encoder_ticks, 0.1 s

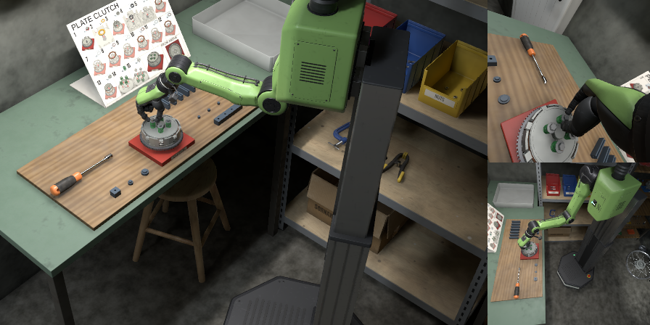R joints 12 2 90 -68 -6, 543 -182 973, -5 -11 -99, 99 8 -6, 6, tips 15 31 124, 16 60 125, 7 44 72, -10 40 64. Torso joints 928. Base. Camera -66 1321 2317, 15 -71 -69, -97 -24 4
2180,2074,3075,1273,1974,6,15,31,124,16,60,125,7,44,72,-10,40,64,928,0,0,2048

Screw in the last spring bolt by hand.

2180,2074,3075,1274,1974,0,16,35,123,17,56,124,7,44,69,-10,41,61,928,0,0,2048
